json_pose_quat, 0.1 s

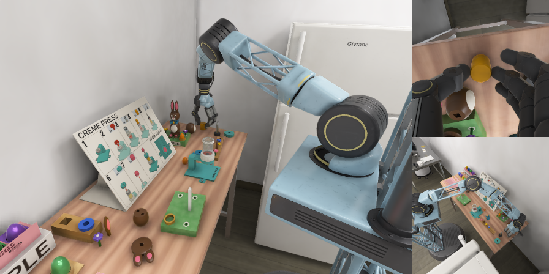R 803 -400 47, 0 0 -100, -99 -11 0, 32, tips 0 -28 177, 30 38 178, 0 27 179, -30 38 178. Base. Camera 54 672 603, 50 -74 -45, -82 -57 3
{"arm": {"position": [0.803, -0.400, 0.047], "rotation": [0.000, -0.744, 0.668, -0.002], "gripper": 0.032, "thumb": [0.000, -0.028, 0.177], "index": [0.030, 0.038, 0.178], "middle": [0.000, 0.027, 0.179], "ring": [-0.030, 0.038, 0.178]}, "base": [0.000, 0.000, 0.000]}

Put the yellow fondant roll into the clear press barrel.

{"arm": {"position": [0.802, -0.400, 0.048], "gripper": 0.017, "thumb": [0.000, -0.027, 0.176], "index": [0.030, 0.039, 0.178], "middle": [0.000, 0.022, 0.178]}}
